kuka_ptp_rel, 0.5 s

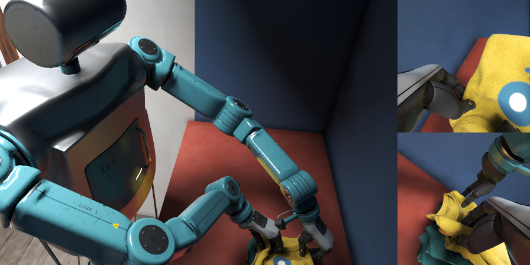R joints 67 -7 -102 70 -161 73 -84, 495 104 84, 15 0 -99, 99 3 15, 0, tips 11 41 123, 22 53 125, 6 59 126. L joints 61 17 -66 61 39 -63 39, 601 131 82, -17 1 -99, -98 7 17, 0, tips 20 -41 124, 20 -57 126, 2 -51 124. Torso joints 368. Base. Camera 529 -425 886, -32 71 -63, 91 42 1

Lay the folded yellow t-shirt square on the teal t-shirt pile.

R: PTP_REL {A1 -0.39, A2 0.66, A3 0.21, A4 2.95, A5 -2.53, A6 2.61, A7 1.15}
R: GRIP(13.3)
R: SET_thumb({thumb_x -4.7, thumb_y -44.4, thumb_z 20.3})
R: SET_index({index_x 2.2, index_y 32.3, index_z 12.3})
R: SET_middle({middle_x -0.9, middle_y 18.5, middle_z 6.4})
L: PTP_REL {A1 0.54, A2 -0.31, A3 0.21, A4 -0.57, A5 0.28, A6 -0.20, A7 -0.46}
L: GRIP(11.9)
L: SET_thumb({thumb_x -6.5, thumb_y 44.8, thumb_z 20.4})
L: SET_index({index_x 1.5, index_y -32.2, index_z 12.6})
L: SET_middle({middle_x -0.2, middle_y -21.4, middle_z 6.2})
